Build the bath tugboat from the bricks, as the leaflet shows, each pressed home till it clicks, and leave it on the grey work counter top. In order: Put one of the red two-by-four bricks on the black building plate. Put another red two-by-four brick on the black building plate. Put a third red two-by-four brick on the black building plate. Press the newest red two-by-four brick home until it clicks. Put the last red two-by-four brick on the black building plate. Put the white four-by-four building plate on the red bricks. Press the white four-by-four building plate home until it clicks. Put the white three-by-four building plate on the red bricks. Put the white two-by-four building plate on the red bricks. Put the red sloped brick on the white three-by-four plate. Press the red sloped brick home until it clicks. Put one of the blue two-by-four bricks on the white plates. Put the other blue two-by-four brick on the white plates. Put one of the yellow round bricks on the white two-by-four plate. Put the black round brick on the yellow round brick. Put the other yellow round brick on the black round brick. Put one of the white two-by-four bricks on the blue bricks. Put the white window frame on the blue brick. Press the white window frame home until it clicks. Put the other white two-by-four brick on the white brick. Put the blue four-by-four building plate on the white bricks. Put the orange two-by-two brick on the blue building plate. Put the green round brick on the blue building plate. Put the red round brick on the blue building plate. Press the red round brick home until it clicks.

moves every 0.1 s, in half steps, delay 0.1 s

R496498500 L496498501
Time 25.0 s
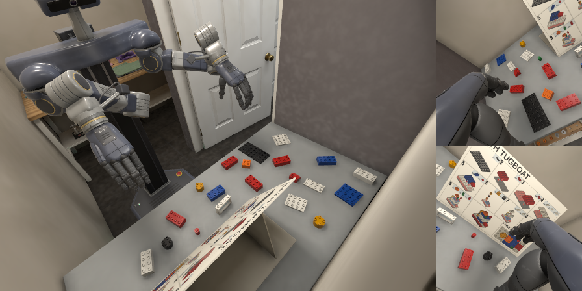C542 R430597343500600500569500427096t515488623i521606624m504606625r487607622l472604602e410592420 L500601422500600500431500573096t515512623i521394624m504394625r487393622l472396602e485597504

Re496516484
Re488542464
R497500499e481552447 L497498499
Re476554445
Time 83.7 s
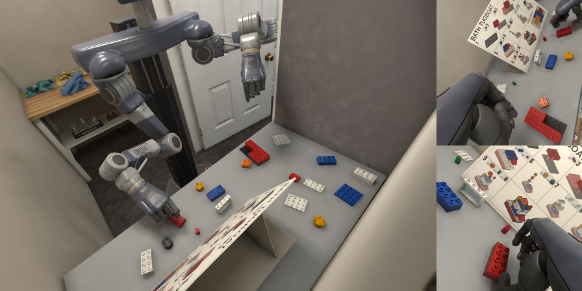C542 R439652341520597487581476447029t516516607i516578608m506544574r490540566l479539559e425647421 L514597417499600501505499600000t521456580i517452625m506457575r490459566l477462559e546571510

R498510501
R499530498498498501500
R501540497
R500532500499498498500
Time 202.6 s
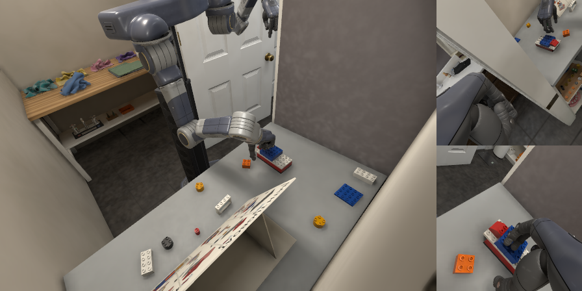C542 R517640391502600500558499581049t515515624i524578625m506579625r490540566l479540559e457627412 L551575514500600500468500595000t521456580i517452625m506457575r490459566l477462559e520577589

R442504478501484502500t500501500i500499500m500498500r500499500l500499500e435490450
R434506474501484502500t501513498i499491499m500490499r500500498l500500499e430486452
R421508469501480502500t499494501i500502501m500501501r500500501l500500501e419480452
R411508466500478500500e413472453
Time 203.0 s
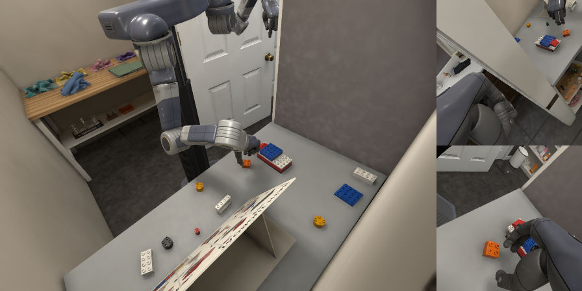C542 R503641386501600499546500589033t516525623i523573625m506573624r490540565l479539558e442625401 L551575514500600500468500595000t521456580i517452625m506457575r490459566l477462559e520577589

R407510466501476502500m500504501e410466458
R404514465501474502500e413462463
R404516465501474502500e417456470
R407518466501472502500e425454474
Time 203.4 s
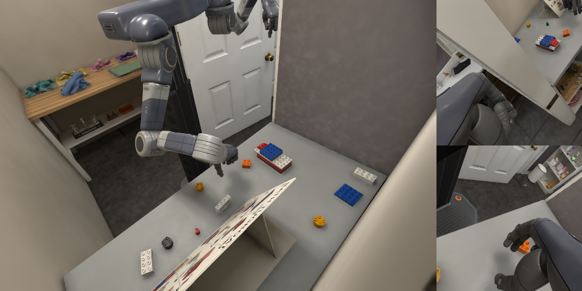C542 R483644378501600500529500596044t515518624i523577626m506577625r490540566l478539559e422618393 L550575514500600500468500595000t521456580i517452625m506457575r490459566l477462559e520577589

R410520467501470502500e435452476
R420522471501470502500e447454480
R439524477501470502500e463458478
R462522485501476502500e477468481
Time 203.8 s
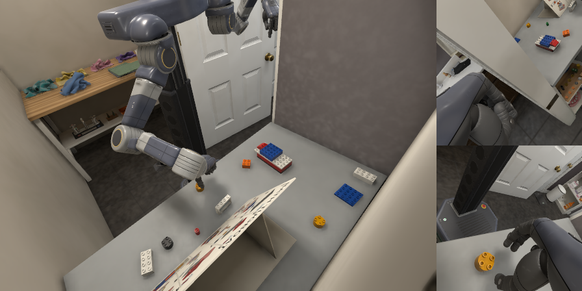C542 R464649372501600500506500600044t515517624i523577626m506577625r490540566l478539559e407607388 L550575514501600500468500595000t521456580i517452625m506457575r490459566l477462559e520577589

R483510494
hold
hold
hold
hold
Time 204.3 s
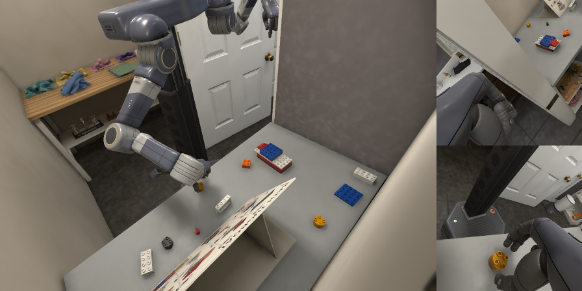C542 R461651370500600501499499600044t515517624i523577626m506577625r490540566l478539559e404603386 L551575514501600500468500595000t521456580i517452625m506457575r490459566l477462559e520577589

hold
R501500502
hold
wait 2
R498512505499498498500e493492498
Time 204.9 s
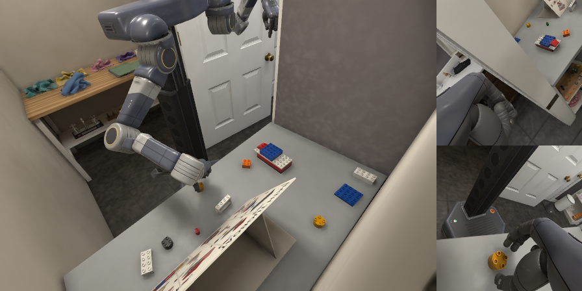C542 R461651370500600501499499600044t515517624i523577626m506577625r490540566l478539559e405604386 L551575514501600500468500595000t521456580i517452625m506457575r490459566l477462559e520577589

R497526510497498499500e488486496
R497526508e490488495
R497520503e494492496
R498510501e497494497
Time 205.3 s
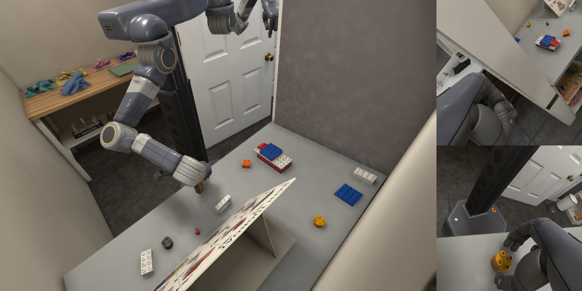C542 R461656371500600500498500600044t515517624i523577626m506577625r490540566l478539559e403601385 L551575514501600500468500595000t521456580i517452625m506457575r490459566l477462559e520577589

R498502501
hold
Rt500506500i500495500m500496500
Rm500495500
Rt500506500i500494500m500495500
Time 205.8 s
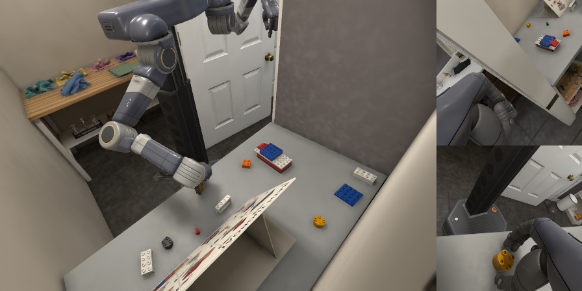C542 R461657371500600500498500600042t515518625i523576626m506576625r490540566l478539559e403601385 L551575514501600500468500595000t521456580i517452625m506457575r490459566l477462559e520577589

Rt500505500i500494500m500495500
Rt500504500i500494500m500495500
Rt500504500i500494500m500495500
Rt500499500i500499500m500495500
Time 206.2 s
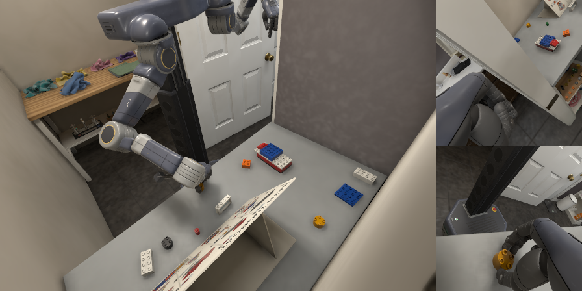C542 R461657371500600500498500600029t515525625i524568626m506569625r490540566l478539559e403601385 L551575514501600500468500595000t521456580i517452625m506457575r490459566l477462559e520577589

Rm500495500
R498500501t501503499i500497499m500499499
Rt502520495i499489497m500494497r500500499l501500499
Rt503531490i498484496m499489495r500500497l501500497
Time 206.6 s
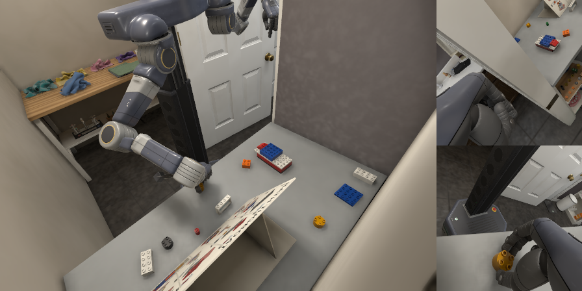C542 R461657371500600500498500600027t515523625i524567626m506565626r490540566l478539559e403601385 L551575514501600500468500595000t521456580i517452625m506457575r490459566l477462559e520577589

Rt503531489i498484495m499488495
Ri498483494m499487494r500500497l501500497
Rt504530489i497482494r500500497
Rt504531489m500487495l500500498
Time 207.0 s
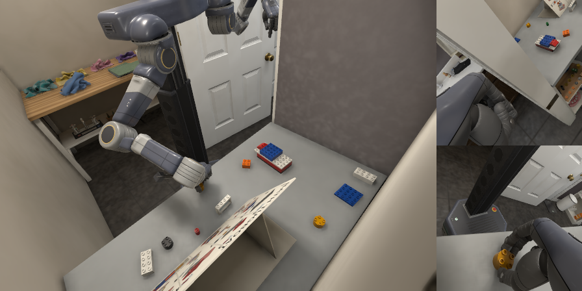C542 R461657371500600500498500600023t514527624i525566626m506565624r490540562l479539556e403601385 L551575514501600500468500595000t521456580i517452625m506457575r490459566l477462559e520577589

Rt505532488r500500497l500500498
Rt505533487i497481494l500500498
R498496501i497481493m500486494r500501497l500501498
R501478502t505534486i497480493l500501498e494484490
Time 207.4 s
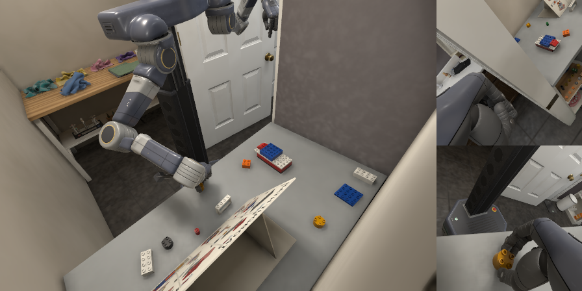C542 R461657371500600500498500600023t514527624i524566626m506565625r490540560l479539554e403601385 L551575514501600500468500595000t521456580i517452625m506457575r490459566l477462559e520577589

R508460503500504500500m499485494r500501498e489466478
R530456510500518500500t505535485i496479492m499485493r500501498l500501499e495460472
R554458517499530498500t506536485m499484493e505460468
R575462522499532498500t506538483i496477491m500483492r499501499l500501499e518472469
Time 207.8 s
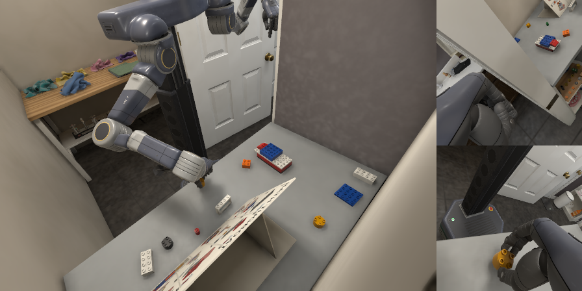C542 R464650372500600499504501600023t514528624i524566626m506565625r490541557l478541552e401595381 L550575514501600500468500595000t521456580i517452625m506457575r490459566l477462559e520577589

R589468525502532499500t506539482r499502499e535494473
R596476527502530499500e547510477
R599480528499528498500
R599484528499528498500
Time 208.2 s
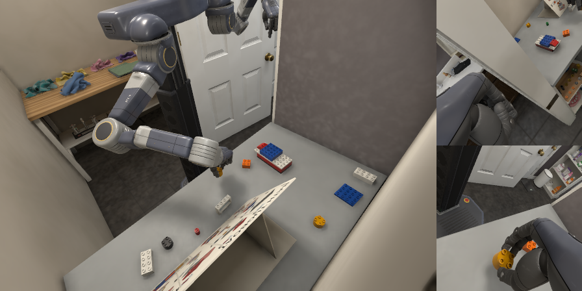C542 R484643377499600500528500596023t514528624i523566626m506565625r490543556l478542551e409592374 L551575514501600500468500595000t521456580i517452625m506457575r490459566l477462559e520577589

R597486528499526498500
R596488527499526498500
R598492526499526498500
R599494528499526498500
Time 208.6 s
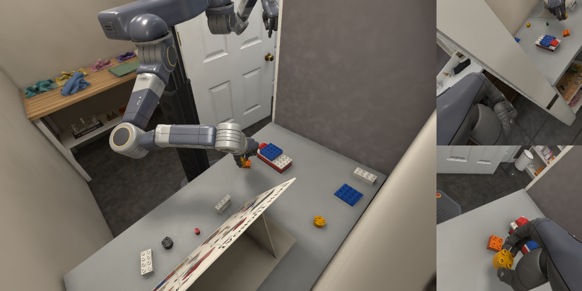C542 R506640383499600500547501588023t514528624i523566626m506565625r490543556l478542551e422594370 L551575514501600500468500595000t521456580i517452625m506457575r490459566l477462559e520577589

R599494528499528498500
R596498527499532498500
R591502524499534498500
R574506518499532498500e548500501
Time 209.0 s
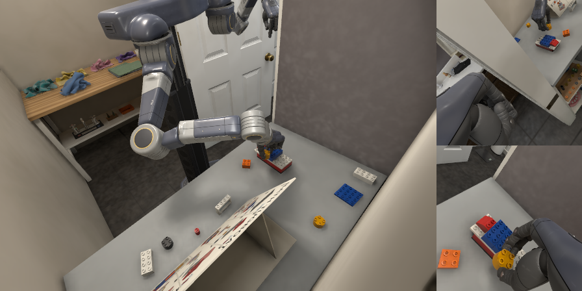C542 R528639389499600500565501576023t514528624i523566626m506565625r490543556l478542551e438595368 L551575514501600500468500595000t521456580i517452625m506457575r490459566l477462559e520577589

R555510513499528498500e531500503
R528508506499518498500e514502503
hold
hold
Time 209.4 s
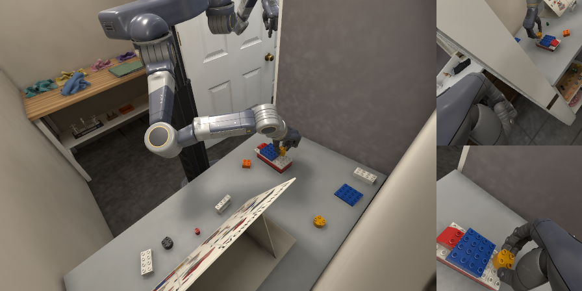C542 R541641392499600500579501561023t514528624i523566626m506565625r490543556l478542551e446595368 L551575514501600500468500595000t521456580i517452625m506457575r490459566l477462559e519577589

R497500499499500498500
R497502499
R496516495500504500500
R497530493501508502500
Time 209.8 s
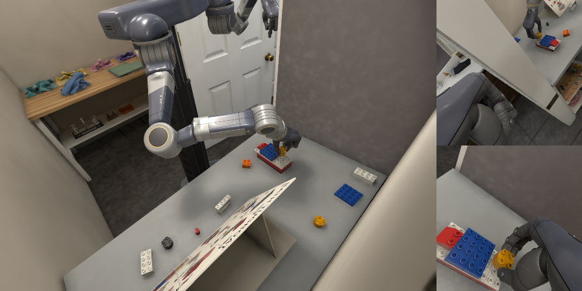C542 R541641392500600500579500561023t514528624i523566626m506565625r490543556l478542551e446596368 L551575514501600500468500595000t521456580i517452625m506457575r490459566l477462559e519577589

R496530495503506501500
R496524500
R496516501
R497510503
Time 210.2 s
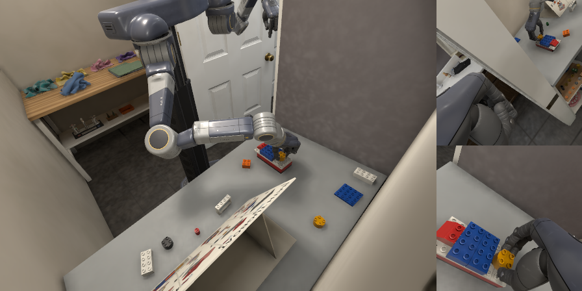C542 R541647391499600501581500558023t514528624i523566626m506565625r490543556l478542551e445599370 L551575514500600500468500595000t521456580i517452625m506457575r490459566l477462559e519577589

R496504501
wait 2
R496500501
R497498503
R499498503
